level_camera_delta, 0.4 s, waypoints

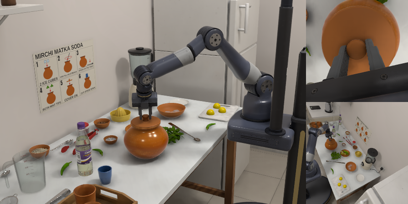R -51 620 1567, 0 95 31, 100 0 1, 31. Base. Camera 817, -1 33 94, 100 3 0

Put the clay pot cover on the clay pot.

R500501500500500500514 B500500500
